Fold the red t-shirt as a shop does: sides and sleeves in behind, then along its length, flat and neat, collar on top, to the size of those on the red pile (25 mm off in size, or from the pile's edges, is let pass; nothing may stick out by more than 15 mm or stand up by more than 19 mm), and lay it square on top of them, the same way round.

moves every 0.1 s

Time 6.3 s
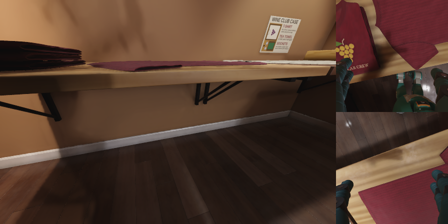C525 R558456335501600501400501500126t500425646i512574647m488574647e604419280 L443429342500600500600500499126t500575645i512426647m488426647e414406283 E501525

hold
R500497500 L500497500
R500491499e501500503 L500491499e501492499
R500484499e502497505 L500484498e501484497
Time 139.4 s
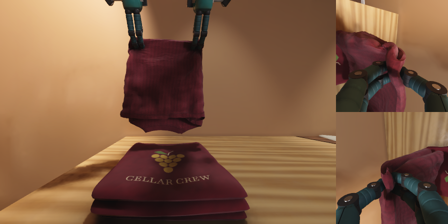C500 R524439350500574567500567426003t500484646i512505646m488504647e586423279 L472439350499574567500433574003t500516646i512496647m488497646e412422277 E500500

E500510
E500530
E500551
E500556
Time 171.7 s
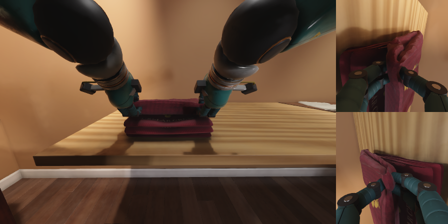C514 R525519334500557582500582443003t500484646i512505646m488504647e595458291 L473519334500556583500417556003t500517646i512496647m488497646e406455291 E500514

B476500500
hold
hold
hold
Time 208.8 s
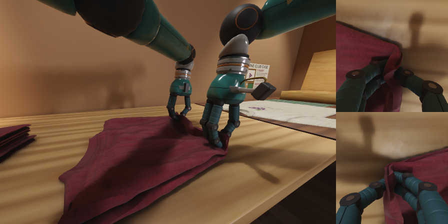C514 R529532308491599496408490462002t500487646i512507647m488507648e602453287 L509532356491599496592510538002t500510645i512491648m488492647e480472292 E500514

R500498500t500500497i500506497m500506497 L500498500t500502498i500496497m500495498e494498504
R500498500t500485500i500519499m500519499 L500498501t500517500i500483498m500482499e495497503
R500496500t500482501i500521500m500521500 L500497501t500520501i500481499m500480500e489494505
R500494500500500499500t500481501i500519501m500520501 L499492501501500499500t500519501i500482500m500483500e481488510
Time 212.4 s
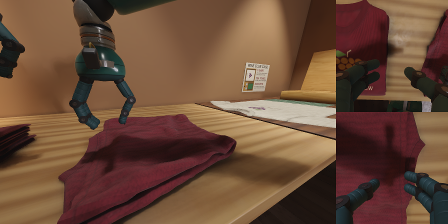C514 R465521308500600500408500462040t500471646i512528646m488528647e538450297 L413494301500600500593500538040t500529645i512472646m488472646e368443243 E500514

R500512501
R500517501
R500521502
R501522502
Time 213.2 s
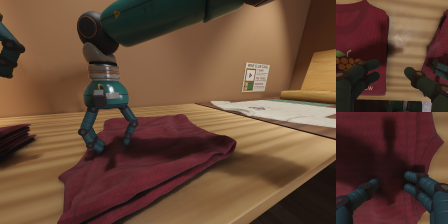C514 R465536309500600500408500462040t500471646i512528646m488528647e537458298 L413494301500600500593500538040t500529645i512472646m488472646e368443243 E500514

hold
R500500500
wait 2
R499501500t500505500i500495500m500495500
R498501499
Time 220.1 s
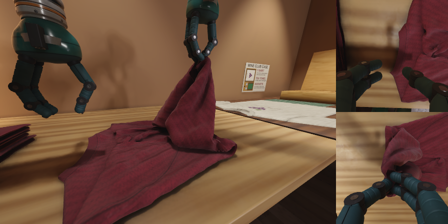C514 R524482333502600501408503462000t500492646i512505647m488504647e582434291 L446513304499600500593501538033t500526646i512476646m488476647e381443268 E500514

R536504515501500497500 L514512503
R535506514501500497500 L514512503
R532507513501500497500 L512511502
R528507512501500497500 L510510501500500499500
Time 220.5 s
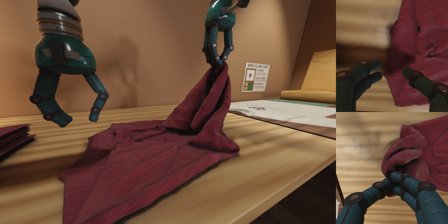C514 R538485339506600502408507462000t500492646i512505647m488504647e589436289 L452518305500600500592500538033t500526646i512476646m488476647e385445274 E500514

R523507509501500498500 L508508501e506500506
R518506507501500499500 L506506502
R510504504501500499500
hold
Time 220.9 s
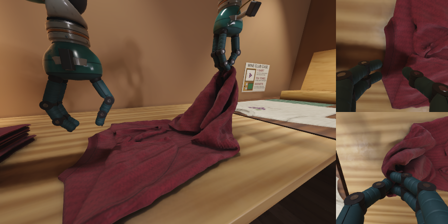C514 R545487342508600503408509462000t500492646i512505647m488504647e593438288 L454520305500600500592500538033t500526646i512476646m488476647e387445276 E500514

hold
L500500499
hold
hold
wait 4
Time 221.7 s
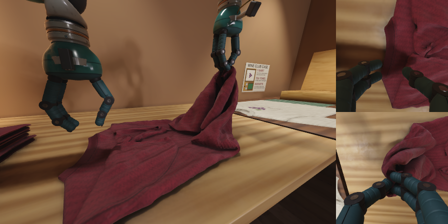C514 R545487342508600503408509462000t500492646i512505647m488504647e593438288 L454520305500600500592500538033t500526646i512476646m488476647e387445276 E500514

L500505501
L501510501
L501514501
L501516501
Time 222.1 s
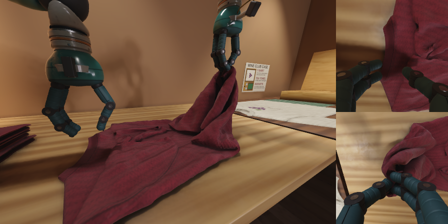C514 R545487342508600503408509462000t500492646i512505647m488504647e593438288 L454524305500600500593500538033t500526646i512476646m488476647e388447278 E500514

L502519501
L502521501
L502520500
L501518501
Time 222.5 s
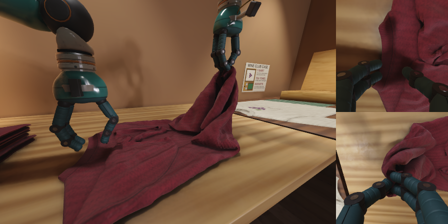C514 R545487342508600503408509462000t500492646i512505647m488504647e593438288 L455533306500600500593500538033t500526646i512476646m488476647e389451280 E500514

L501515501
L501511500
L500506500
hold
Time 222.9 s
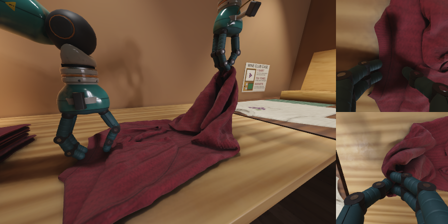C514 R545487342508600503408509462000t500492646i512505647m488504647e593438288 L455538306500600500592500538033t500526646i512476646m488476647e390454281 E500514

hold
L501500500t500496500i500504500m500504500
L503500501t500495500m500505500e504496503
L503500502t500495500i500504500
L503500501t500495500i500504500m500505500
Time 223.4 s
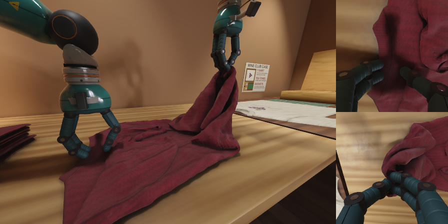C514 R545487342508600503408509462000t500492646i512505647m488504647e593438288 L456538306500600500592500538025t500521646i512479646m488480647e391453282 E500514

L503500501t500495500i500504500m500505500
L503500501t500495500i500504500m500505500
L503500501t500495500i500504500m500505500
L503500501t500495500i500504500m500505500
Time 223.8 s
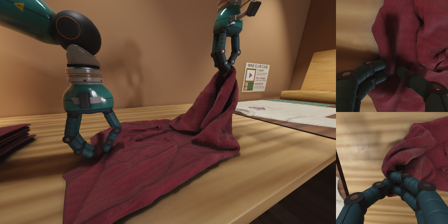C514 R545487342508600503408509462000t500492646i512505647m488504647e593438288 L457537307500600500593500538015t500516646i512483646m488485647e392453283 E500514

L503500501t500495500i500504500m500505500
L502500501t500495500i500504500m500506500
L502500502t500495500i500504500m500506500
L503500502t500495500i500504500m500506500
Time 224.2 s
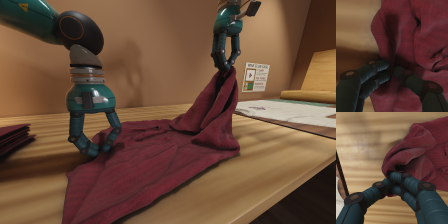C514 R545487342508600503408509462000t500492646i512505647m488504647e593438288 L458537307500600500592500538004t500510646i512488646m488490647e393453284 E500514

Lt500495500i500504501m500506500
Lt500494499i500505500m500506499
Lt500494500i500505500m500507500
Lt500493499i500507499m500507499
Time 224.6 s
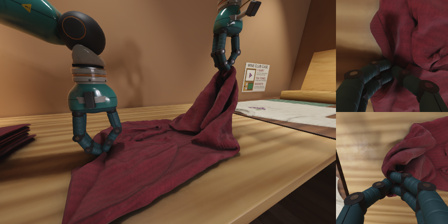C514 R545487342508600503408509462000t500492646i512505647m488504647e593438288 L459537308500600500592500538000t500507647i512491647m488494648e393453284 E500514

Lt500498499i500507499m500506499
Li500508499m500503498
Lt500495498i500504499m500505498
L499499499t500483492i500510494m500512494
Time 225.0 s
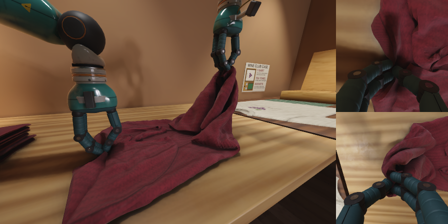C514 R545487342508600503408509462000t500492646i512505647m488504647e593438288 L459537308500600500592500538000t500509647i512494648m488496648e393453284 E500514

L496492498t500474486i500517490m500519490
L493485498t500469480i500522487m500524486
L492483497t500472482m500519489
L493486497m500517490
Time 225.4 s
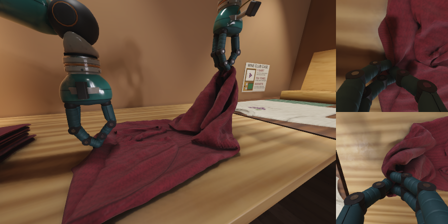C514 R545487342508600503408509462000t500492646i512505647m488504647e593438288 L456532307500600500592500538000t500504646i512492647m488503644e390450281 E500514

L497492499
hold
L500500500
hold
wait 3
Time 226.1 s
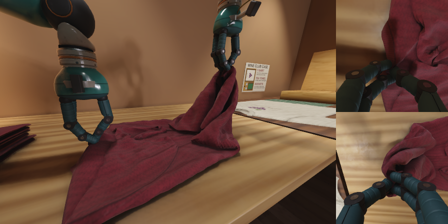C514 R545487342508600503408509462000t500492646i512505647m488504647e593438288 L456530306500600500593500538000t500504646i512492647m488503645e390449280 E500514

L499500500
hold
hold
hold
R504504501 L498500499
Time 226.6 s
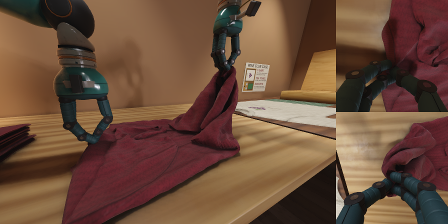C514 R545487342508600503408509462000t500492646i512505647m488504647e593438288 L455530306500600500593500538000t500504646i512492647m488503645e389449280 E500514

R509508503500500499500 L496500498
R513512505501500498500 L494500498
R515515506501500498500 L493501497
R517517507501500498500e507505498 L492501497
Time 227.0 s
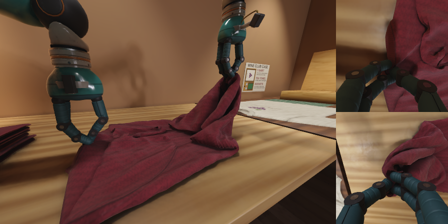C514 R551493344511599504408511462000t500492646i512505647m488504647e595440287 L453530305500600500592500538000t500504646i512492647m488504645e387450278 E500514

R519518508501500498500e507505498 L491501497
R520519508501500498500e508507498 L491500496
R519520508501500498500e507508499 L491500496
R519520507501500497500 L491501497
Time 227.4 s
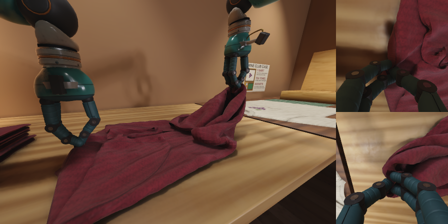C514 R559501348514599506409515462000t500492646i512505647m488504647e598443287 L449530303500600500592500538000t500504646i512492647m488504645e384449275 E500514

R519520507501500497500 L491502497
R519519507501500498500 L491501497
R519520508501500498500 L490501496
R519520507501500498500 L490501496
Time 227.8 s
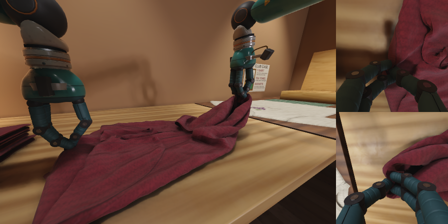C514 R567510352517598507409518462000t500492646i512505647m488504647e601447287 L444531302500600500592500538000t500504646i512492647m488504645e381450272 E500514

R518521507501500498500 L491501497
R518521507501500498500 L491500497
R518521507501500498500 L491501497
R518521507501500498500 L491501496
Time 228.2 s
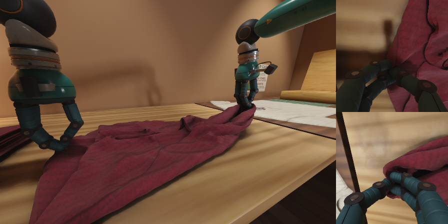C514 R575519355519598508410521462000t500493646i512505647m488504647e603452287 L441531300500600500593500538000t500504646i512492647m488504645e378450268 E500514

R518520507501500498500 L491501496
R516520506501500498500 L491502497
R514518506501500498500 L492502497
R512515505 L494502498
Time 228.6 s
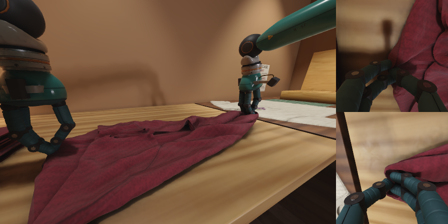C514 R582528358522597509410523463000t500493646i512505647m488504647e603456287 L437532299500600500592500538000t500504646i512492647m488504645e376450265 E500514

R509511503501500499500 L496502498
R505506502 L497501499
R502501501t500528483
hold
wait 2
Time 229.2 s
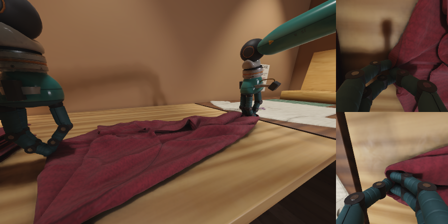C514 R584530358522597510410524463000t500493646i512505647m488504647e604458287 L436533299500600500593500538000t500504646i512492647m488504645e375450264 E500514

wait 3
R497500499 L497499499
R493500498499500501500 L495498499
R490500498 L492497498
R488501498499500502500 L490497498
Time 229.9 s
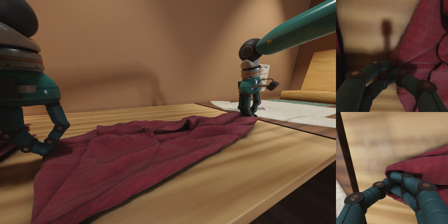C514 R581530358521597509410523463000t500493646i512505647m488504647e603458288 L434532298500600500593500538000t500504646i512492647m488504645e374450262 E500514

R486502497 L488497497
R485503496499500502500 L488498496
R486504497499500502500 L489499496
R488505497499500502500 L490500497
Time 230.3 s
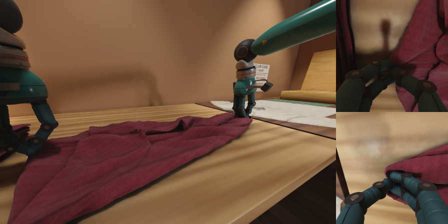C514 R575531356518598507409520463000t500493646i512505647m488504647e602458289 L430531297500600500592500538000t500504646i512492647m488504645e371450257 E500514

R490504498500500502500 L491500498
R492504498500500502500 L494500498
R496504499e497498502 L500503500
R499504500 L506507502
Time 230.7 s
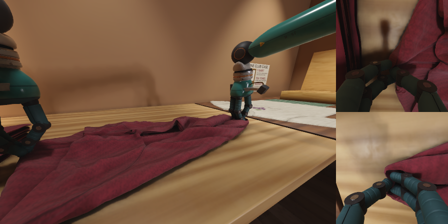C514 R571533355516598507409517463000t500493646i512505647m488504647e601459289 L427531296500600500593500538000t500504646i512492647m488504645e370450255 E500514

R501504501 L510508504
R502504501 L511507505e509499515
R502502501 L507504504e507497510
Le502500503
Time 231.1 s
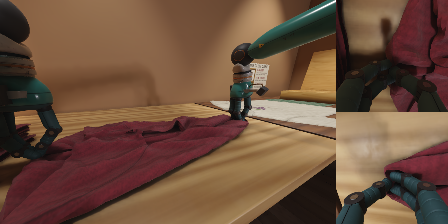C514 R572535356516598507409517463000t500493646i512505647m488504647e601459289 L431534298500600500593500538000t500504646i512492647m488504645e373450260 E500514

hold
hold
L501500500
Rt500527484i500480489m500480489 Lt500474483i500523488m500515491
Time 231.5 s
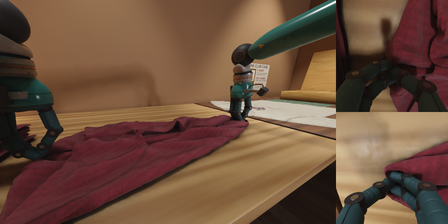C514 R572535356516598507409517463000t500493646i512505647m488504647e601459289 L431534298500600500592500538000t500504646i512492647m488504645e373450260 E500514

Rt500516490i500490493m500490493 L502500501t500485490i500513493m500504496
R500499500t500496498i500507499m500508499 L504500502t500507498i500495498m500486501
R500498500t500483500i500518500m500519500 L505499502t500519500i500485500m500480502
R500497500t500480501i500520501m500521501 L504497501t500523500i500482500m500475502
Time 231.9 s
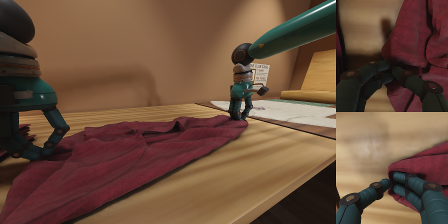C514 R572534356516598507409517463012t500485645i512514646m488514646e601459289 L433534299500600500593500538009t500514645i512485646m488491646e374450261 E500514

R500496500t500483501i500517501 L503496501t500519501
R500494500t500493500i500508500m500507500 L503494501t500508500i500493500
R500488500499500501500i500502500 L502489501i500498500
R500482500 L501484501
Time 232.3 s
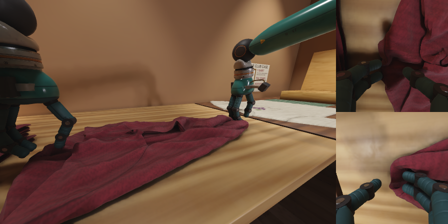C514 R572530356515599506409516462034t500474645i512525646m488525646e601458289 L434530299500600500592500538034t500527645i512475646m488476646e374449261 E500514

R501477500499500502500 L501479500
R503473498499500503500 L502474501
R506469497499500502500 L503470503
R509467496499500502500 L503468505
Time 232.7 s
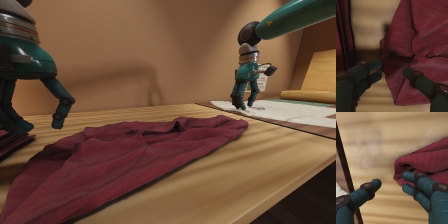C514 R574518355512599505408513462034t500474645i512525647m488525646e603453287 L435518300500600500593500538034t500526645i512475646m488476647e374446260 E500514

R513469493499500502500 L503468509
R517471490499500502500 L503470512e507489504
R518475489499500502500 L503474513
R518480490 L503479513
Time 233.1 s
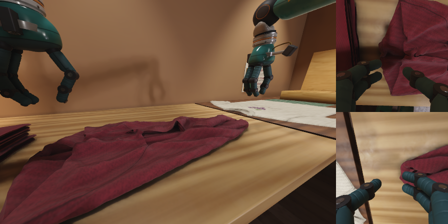C514 R581506351509600504408510462034t500474645i512525647m488525646e608448282 L436506305500600500592500538034t500526645i512475646m488476647e376442261 E500514

R516485491499500501500 L502484512
R512489493 L502488510
R506494496 L501493505
hold
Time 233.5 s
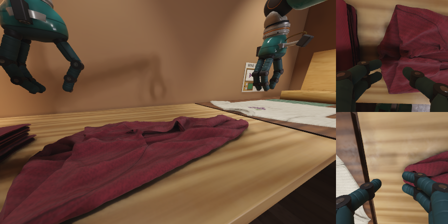C514 R585502348508600503408509462034t500474645i512525647m488525646e611446278 L437501308500600500593500538034t500526645i512475646m488476647e378440263 E500514

R500500500500500500500
hold
R498501499 L500501501
R490501494 L500502503
R481500488500500501500 L499502505
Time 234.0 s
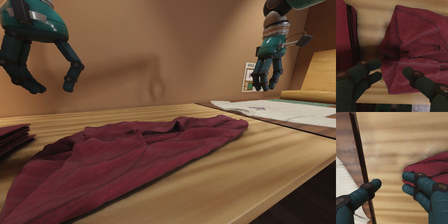C514 R583502347508600503408509462034t500474645i512525647m488525646e612446278 L437502309500600500592500538034t500526645i512475646m488476647e378441263 E500514

R473500482 L498503506
R467501479e500493497 L498504508
R461501476499500501500 L498504510
R457501474 L498505511
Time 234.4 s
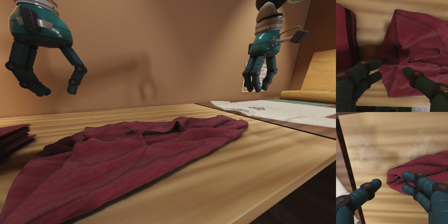C514 R570502338507600503408508462034t500474645i512525647m488525646e612444277 L436503312500600500592500538034t500526645i512475646m488476647e379441265 E500514

R457502473499500501500 L498506510
R457502473499500502500 L498505510
R457502472 L498505510
R456503473 L498505510
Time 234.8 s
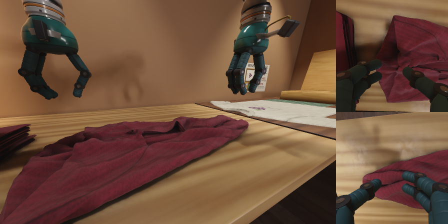C514 R551503325506600502408506462034t500474645i512525647m488525646e608443279 L435506317500600500593500538034t500526645i512475646m488476647e380443267 E500514

R456503474499500501500e482492511 L498506510
R457503474499500502500e480494512 L498506510
R457503473e478495513 L499506510
R457504473 L499506510
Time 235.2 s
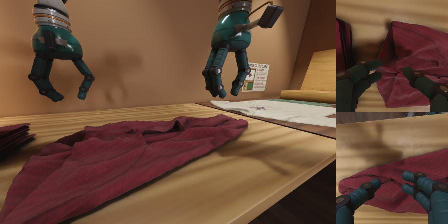C514 R532505313505600502408505462034t500474645i512525647m488525646e599440285 L434508321500600500593500538034t500526645i512475646m488476647e381444269 E500514

R456504474500500501500 L499506510
R456505474499500502500 L499507509
R456505474 L500506509
R456506474 L499506510
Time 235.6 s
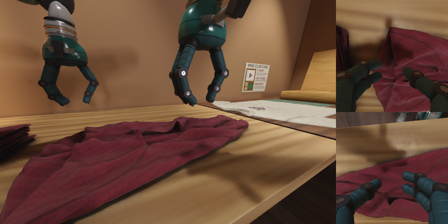C514 R513507302503600501408503462034t500474645i512525647m488525646e585439292 L434511325500600500593500538034t500526645i512475646m488476647e383445272 E500514

R456507474 L499507510
R456508475499500501500e458497509 L499507509
R457508475 L499507509
R457509475500500502500 L499507509
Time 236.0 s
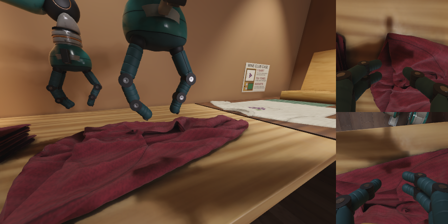C514 R494510290503600500408503462034t500474645i512525647m488525646e566438296 L433514330500600500592500538034t500526645i512475646m488476647e385447274 E500514

R456511475e454491498 L500507509
R456511475e447471485 L500507509e506500506
R456511476500500501500e443465476 L499507509
R457510477e446473474 L499506509
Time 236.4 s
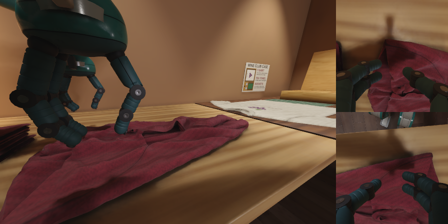C514 R475515279502600501407502462034t500474645i512525647m488525646e543429290 L433517334500600500592500538034t500526645i512475646m488476647e387447277 E500514

R461511478e453485477 L500508507
R466510481499499502500e461494481 L500507507
R472508484e470499485 L500505506
R479506488500500501500e477501488 L500504504
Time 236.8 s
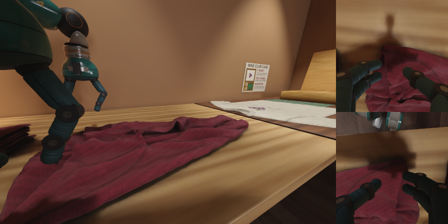C514 R460520270501600500408500462034t500474645i512525647m488525646e525425281 L433520337500600500592500538034t500526645i512475646m488476647e388449279 E500514

R488503493 L500503502
hold
R500500500
hold
